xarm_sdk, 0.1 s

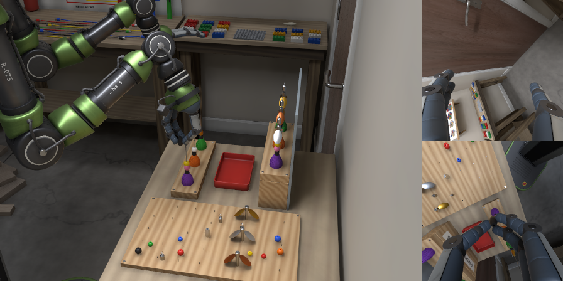R 462 -198 184, -4 5 -100, -59 80 7, 3, tips 0 -11 145, 12 13 147, -12 6 146. L 642 221 226, 83 0 -56, -56 0 -83, 126, tips 0 75 145, 12 -74 147, -12 -74 147. Base. Camera 126 -1176 826, 33 78 -53, 92 -40 -1
right.set_servo_cartesian([461.5, -198.1, 183.9, 176.2, -0.2, -143.6])
right.set_gripper_position(21)
right.move_thumb(0.0, -10.8, 145.3)
right.move_index(11.5, 13.0, 146.9)
right.move_middle(-11.5, 5.8, 145.6)
left.set_servo_cartesian([641.8, 221.0, 226.2, -124.3, 0.0, -90.1])
left.set_gripper_position(850)
left.move_thumb(0.0, 75.2, 145.4)
left.move_index(11.5, -74.1, 146.5)
left.move_middle(-11.5, -74.1, 146.5)
base.move(0.0, 0.0, 0.0)

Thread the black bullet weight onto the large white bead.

right.set_servo_cartesian([497.9, -146.6, 203.3, 176.2, -0.2, -137.4])
right.set_gripper_position(0)
right.move_thumb(0.0, -8.5, 144.5)
right.move_index(11.5, 9.8, 145.7)
right.move_middle(-11.5, 5.9, 145.5)
left.set_servo_cartesian([641.7, 220.8, 226.2, -124.3, 0.0, -90.1])
base.move(0.0, 0.1, 0.0)
